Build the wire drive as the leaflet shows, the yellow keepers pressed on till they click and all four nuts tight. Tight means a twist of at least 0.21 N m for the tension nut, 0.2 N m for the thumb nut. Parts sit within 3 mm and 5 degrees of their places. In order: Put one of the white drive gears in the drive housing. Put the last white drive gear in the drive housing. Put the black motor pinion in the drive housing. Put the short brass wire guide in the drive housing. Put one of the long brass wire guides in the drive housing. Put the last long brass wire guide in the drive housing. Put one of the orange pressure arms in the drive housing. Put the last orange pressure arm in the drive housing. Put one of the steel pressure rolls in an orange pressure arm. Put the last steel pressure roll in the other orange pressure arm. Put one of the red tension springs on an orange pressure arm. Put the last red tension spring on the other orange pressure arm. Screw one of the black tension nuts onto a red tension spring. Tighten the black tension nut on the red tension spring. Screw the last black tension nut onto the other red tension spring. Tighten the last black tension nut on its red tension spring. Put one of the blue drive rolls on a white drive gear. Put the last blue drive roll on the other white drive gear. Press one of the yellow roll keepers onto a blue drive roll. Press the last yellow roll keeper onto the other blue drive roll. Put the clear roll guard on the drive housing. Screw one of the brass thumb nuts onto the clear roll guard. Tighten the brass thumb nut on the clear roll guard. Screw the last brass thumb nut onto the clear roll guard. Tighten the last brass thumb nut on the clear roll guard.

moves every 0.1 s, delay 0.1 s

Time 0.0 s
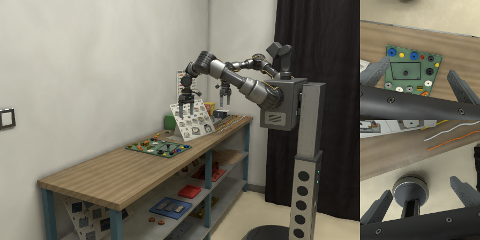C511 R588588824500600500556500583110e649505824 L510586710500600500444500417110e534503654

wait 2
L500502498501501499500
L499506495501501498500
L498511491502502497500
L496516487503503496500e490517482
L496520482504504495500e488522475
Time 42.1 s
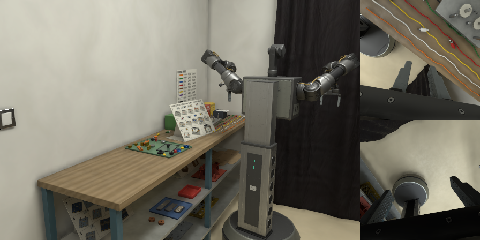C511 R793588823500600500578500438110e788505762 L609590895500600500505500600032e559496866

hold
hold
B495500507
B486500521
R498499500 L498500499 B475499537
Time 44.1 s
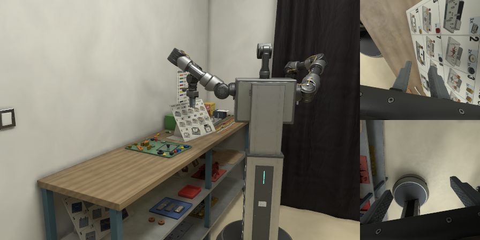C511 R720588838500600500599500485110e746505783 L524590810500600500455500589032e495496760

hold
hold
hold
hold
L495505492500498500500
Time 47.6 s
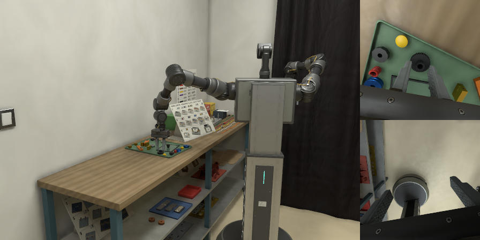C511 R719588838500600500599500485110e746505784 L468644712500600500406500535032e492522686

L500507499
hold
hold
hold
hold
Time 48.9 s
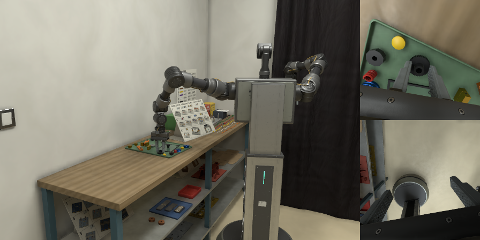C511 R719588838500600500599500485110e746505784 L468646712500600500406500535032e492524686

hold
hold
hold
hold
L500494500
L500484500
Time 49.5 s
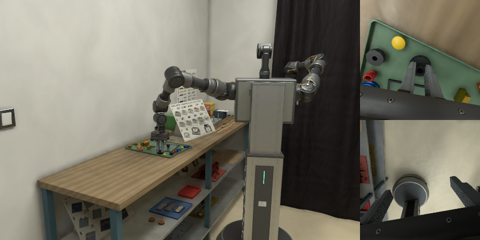C511 R719588838500600500599500485110e746505784 L468645712500600500406500535017e492524686

L499470506
L496459518500502500500
L493457534500504500500
L492463547500505499500
L493468556500506499500
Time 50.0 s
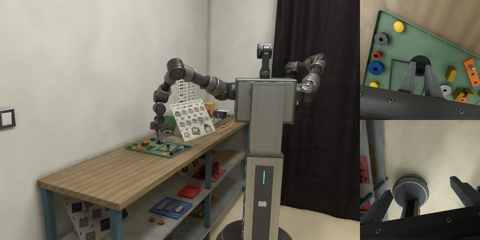C511 R720588838500600500599500485110e746505784 L466627724500600500408500539017e493510693

L496470559500506500500
L501470558500506500500
L507470557500505500500e494490529
L515469556501506500500
L521470553501506500500
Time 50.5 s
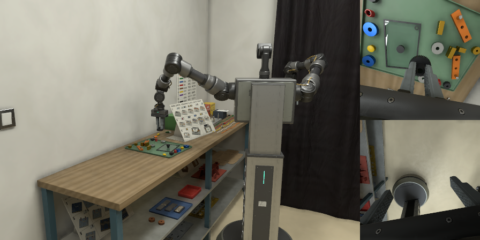C511 R719588838500600500599500485110e746505784 L467612752500600500412500548017e490504708

L526470550500506500500
L532471547500506499500
L538471543500506499500
L544472538501506499500
L549475533501506500500
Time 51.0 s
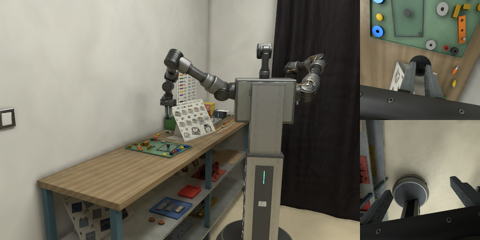C511 R719588838500600500599500485110e746505784 L484598774500600500417500556017e491497720

L553477529500506500500
L550480524500505499500
L545483519500505499500
L535487513
L523492507500502499500
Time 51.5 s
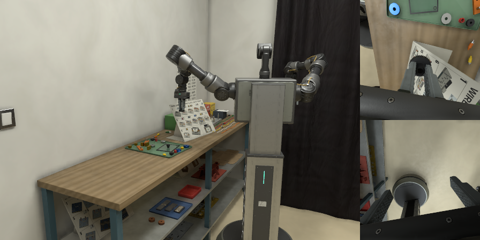C511 R719588838500600500599500485110e746505784 L507588785499600500423499563017e494491730

L513495503
L505498501500501499500
hold
hold
hold
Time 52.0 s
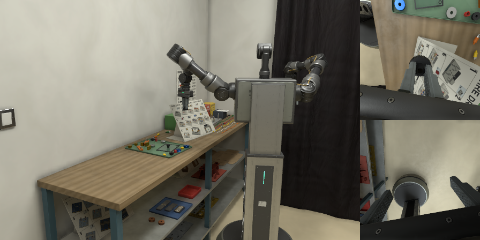C511 R719588838500600500599500485110e746505784 L510587786500600500423500564017e495490731

B500500499
B505500493
B514500480
R502501501 L502500502 B525499467
B534499458
B542499450
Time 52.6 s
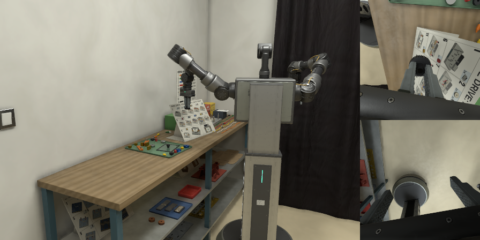C511 R731588836500600500597500477110e755505780 L518587803500600500429500571017e500490755

R502502502 L502500503 B548498441
B553498431
R502500499 L501499501 B553498429
B553498428
L502499500 B550498429
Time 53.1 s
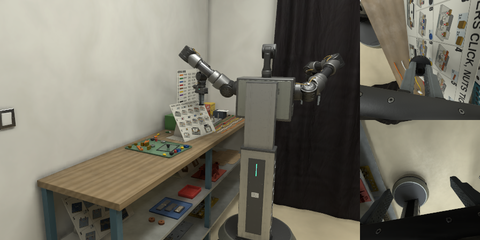C511 R767588833500600500589500454110e777505772 L552587853500600500448500585017e523490811

B546498435
L500499498501501500500 B540499444
L498499498 B531499457
L497499497 B521500469
R497497499 B510500483
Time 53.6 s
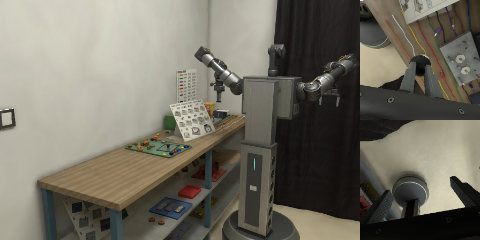C511 R796589824500600500578500437110e791505763 L589587886500600500467500594017e549490847

L496500497
R496498499 L495500498500499499500
R497499499
hold
hold
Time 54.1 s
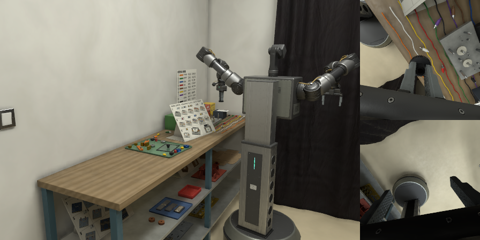C511 R796588823500600500577500436110e791505762 L590587887501600500468500595017e549491848

L502500500
hold
hold
hold
hold
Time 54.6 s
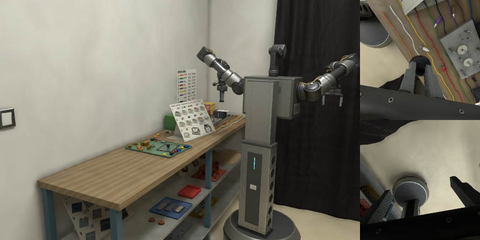C511 R796588822500600500577500436110e791505762 L591587887500600500468500595017e549490848

L499507510500495500500
L496515522500490500500
L493526538500482500500
L490533549500477500500
L489539556500473500500
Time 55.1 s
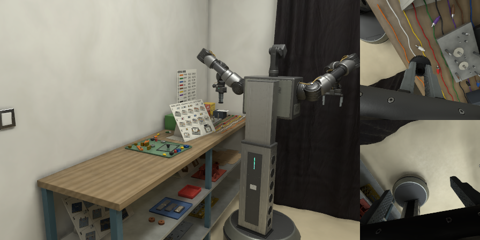C511 R797588822500600500577500436110e791505762 L589594897501600500452501588017e550498860

L489539557501473500500
L489538557501473501500
L490537555501474501500
L491534549501476501500
L492529541501480500500
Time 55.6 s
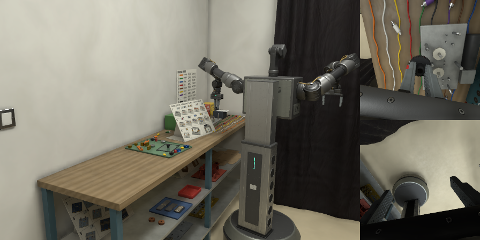C511 R797588822500600500577500436110e791505762 L584613925500600499419501558017e557516880

L494519530502486500500
L496511519501491500500
L499504509
L500501503501498500500
hold
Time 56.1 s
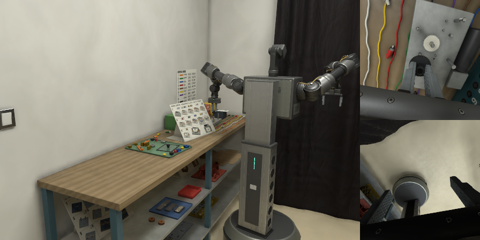C511 R797588823500600500577500436110e791505762 L581621936500600499409500542017e560521885

hold
hold
L500509499
L501518499
L500527499
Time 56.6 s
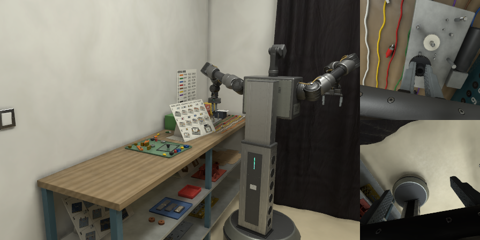C511 R797588822500600500577500436110e791505762 L582623936500600500409500542017e560523886

L500527500
L500522500
L500515500
L500510500
L500508499
